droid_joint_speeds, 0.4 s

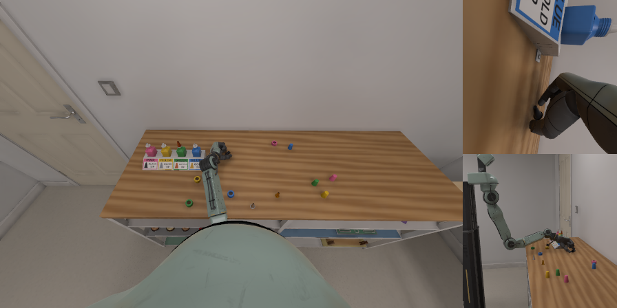R joints -18 13 92 -33 -51 -31, 729 83 16, 50 -65 -57, 79 61 0, 23, tips 19 27 149, 20 86 150, 8 52 90, -13 49 79. Torso joints 663. Base. Head 5 50. Camera 107 6 758, 64 5 -77, 8 -100 0

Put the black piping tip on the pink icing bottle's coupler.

[0.00, 0.00, 0.00, 0.00, 0.00, 0.00, 0.90, 0.000, 0.016, 0.000, 0.004, -0.022, 0.002, 0.000, 0.000, 0.000, 0.000, 0.000, 0.000, 0.000, 0.000, 0.000, 0.000, 0.00, 0.00]
